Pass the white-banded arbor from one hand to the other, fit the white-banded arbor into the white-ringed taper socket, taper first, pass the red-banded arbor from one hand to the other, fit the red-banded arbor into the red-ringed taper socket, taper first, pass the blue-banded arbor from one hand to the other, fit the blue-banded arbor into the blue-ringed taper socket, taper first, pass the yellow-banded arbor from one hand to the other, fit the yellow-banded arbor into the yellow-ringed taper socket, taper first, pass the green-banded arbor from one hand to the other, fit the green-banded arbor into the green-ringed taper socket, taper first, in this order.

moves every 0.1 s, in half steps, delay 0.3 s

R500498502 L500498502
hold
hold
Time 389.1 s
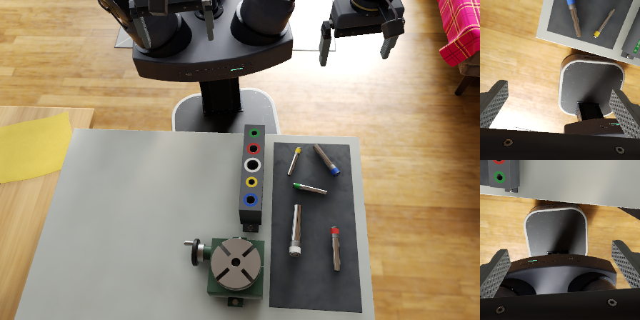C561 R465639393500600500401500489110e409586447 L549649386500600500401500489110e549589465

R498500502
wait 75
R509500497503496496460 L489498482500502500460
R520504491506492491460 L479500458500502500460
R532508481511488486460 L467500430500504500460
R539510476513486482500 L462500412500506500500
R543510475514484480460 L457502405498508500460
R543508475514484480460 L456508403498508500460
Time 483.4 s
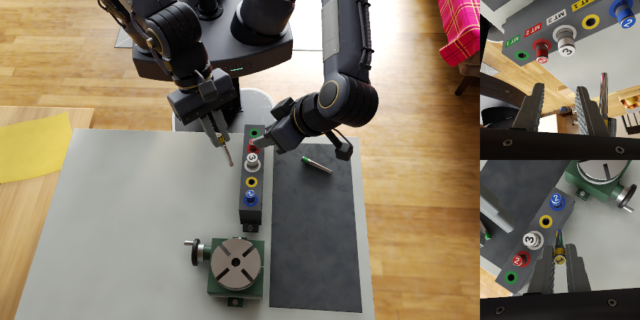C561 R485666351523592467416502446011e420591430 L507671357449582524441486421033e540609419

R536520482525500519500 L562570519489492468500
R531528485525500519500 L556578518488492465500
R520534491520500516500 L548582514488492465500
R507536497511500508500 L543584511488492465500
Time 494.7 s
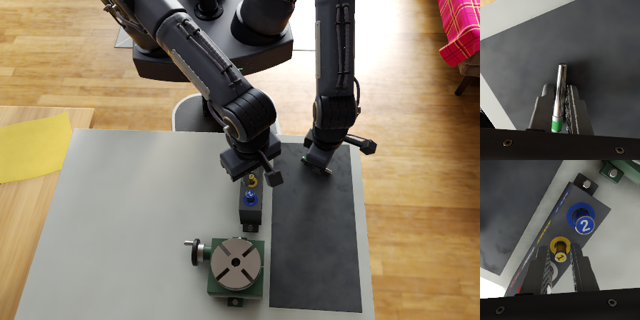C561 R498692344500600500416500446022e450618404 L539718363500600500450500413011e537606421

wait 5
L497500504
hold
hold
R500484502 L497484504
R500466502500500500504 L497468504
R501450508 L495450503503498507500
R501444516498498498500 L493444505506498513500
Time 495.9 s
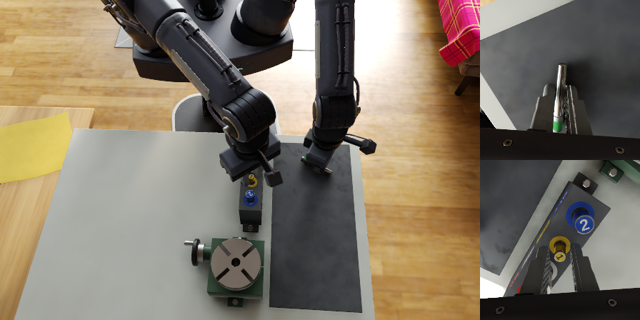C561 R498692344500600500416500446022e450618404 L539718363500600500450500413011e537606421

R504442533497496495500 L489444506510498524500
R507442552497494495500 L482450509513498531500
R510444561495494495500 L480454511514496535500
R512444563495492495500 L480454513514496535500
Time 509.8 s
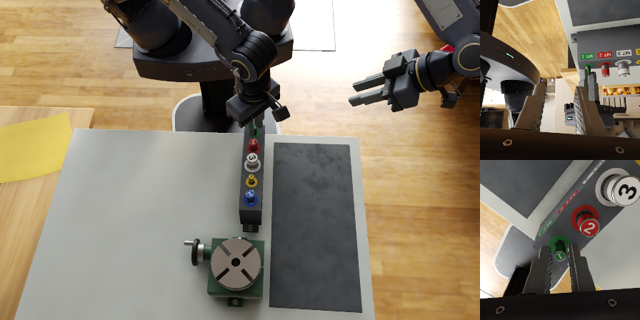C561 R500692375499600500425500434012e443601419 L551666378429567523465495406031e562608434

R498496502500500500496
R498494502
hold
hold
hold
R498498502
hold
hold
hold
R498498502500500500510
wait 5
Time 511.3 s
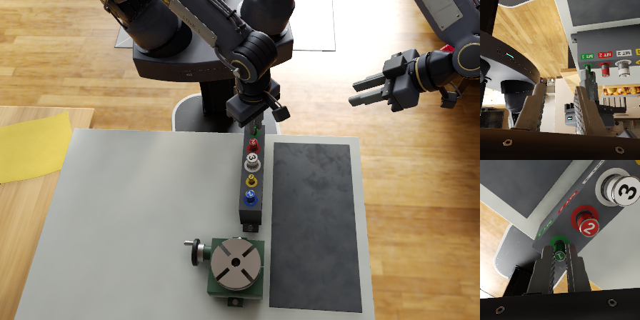C561 R500692375499600500425500434012e444601419 L551666378429567523465495406031e562608434

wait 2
R498484502
R497466504
R492448509
R485442518
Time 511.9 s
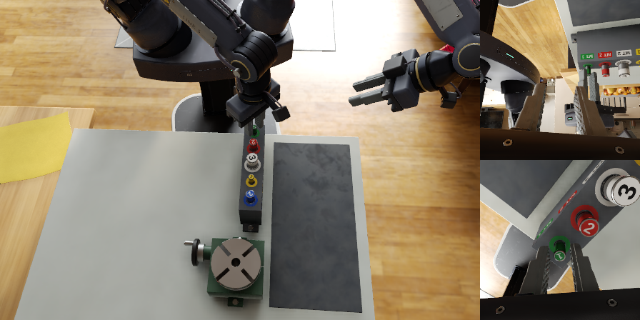C561 R500692375499600500425500434022e444601419 L551666378429567523465495406031e562608434

R470442535
R457444551
R447446558
R448448556
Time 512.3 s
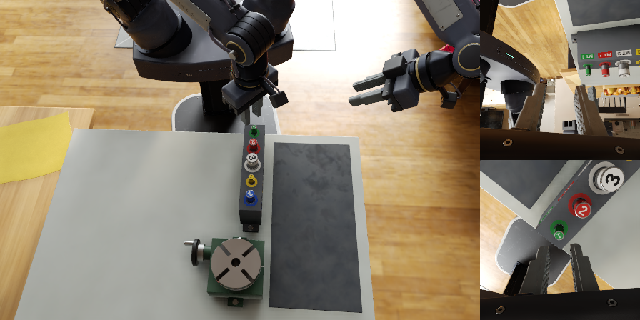C561 R498681378499600500425500434022e440598422 L551666378429567523465495406031e562608434

R457458548
R470470535
R482484519
hold
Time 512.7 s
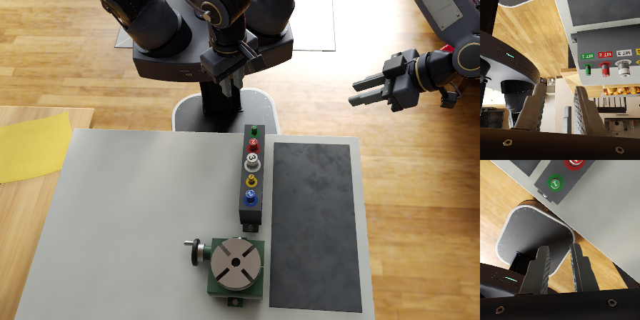C561 R488670389500600500425500434022e429590432 L551666378429567523465495406031e562608434

hold
R498498502
hold
hold
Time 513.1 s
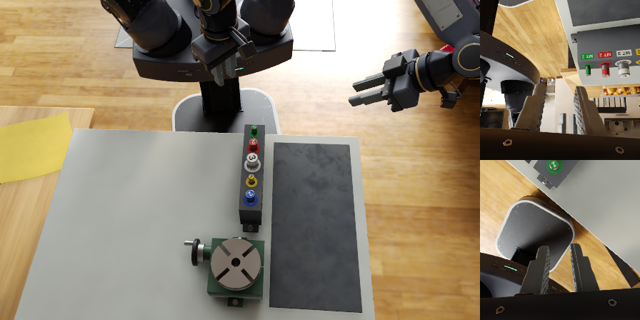C561 R485668392499600500425500434022e424588436 L551666378429567523465495406031e562608434

hold
hold
hold
hold
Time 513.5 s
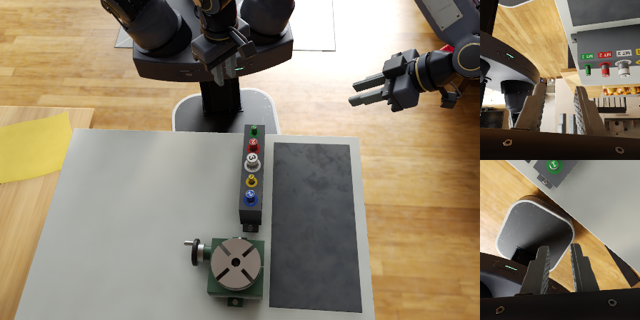C561 R485668392499600500425500434022e424588436 L551666378429567523465495406031e562608434

hold
hold
hold
hold
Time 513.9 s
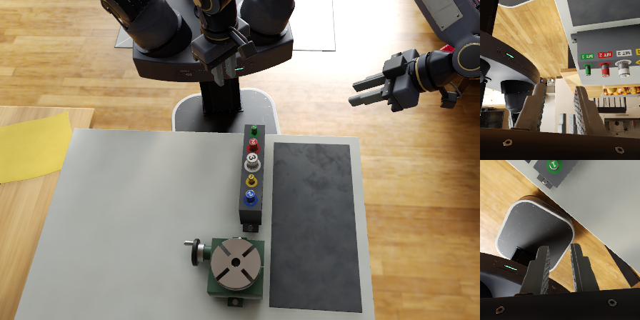C561 R485668392499600500425500434022e424588436 L551666378429567523465495406031e562608434

done
